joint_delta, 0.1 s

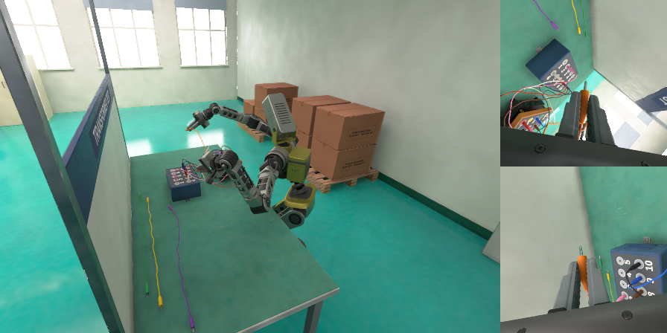R joints 114 -7 -79 38 86 -61 -83, 639 122 335, 66 47 -59, -39 -46 -80, 10. L joints 130 106 -63 86 109 -103 -92, 265 569 335, 83 -25 -49, 54 23 81, 11. Torso joints 269. Base. Camera -322 1397 858, 34 -82 -46, -92 -39 2

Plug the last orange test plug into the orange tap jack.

R499503501502501500499490 L499498499501500503502489 B500500451
